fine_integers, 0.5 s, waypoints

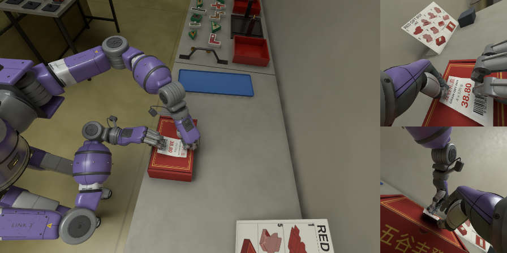R 518 156 898, 76 4 -65, 65 3 76, 22, tips 14 28 124, 21 65 126, 4 65 126, -13 65 121. L 621 175 873, 1 -1 -100, -75 66 -1, 0, tips 14 -43 123, 21 -49 125, 4 -49 124, -13 -51 122. Base. Camera 655 -163 1528, -4 55 -83, 98 16 6
51833,15613,89799,16686,17598,8181,2178,1441,2814,12386,2124,6506,12583,364,6478,12561,-1251,6493,12146,62115,17465,87327,-12879,28629,-161,0,1378,-4274,12336,2108,-4905,12512,448,-4891,12418,-1261,-5121,12173,0,0,0

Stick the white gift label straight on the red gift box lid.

53543,10268,92255,17762,20722,5403,2149,1544,2826,12482,2122,6512,12581,361,6484,12558,-1249,6499,12143,60355,17538,88615,-12897,28676,2,8,1659,-5794,11715,1997,-4033,12150,483,-4597,12295,-1262,-5117,12175,14,2,-2
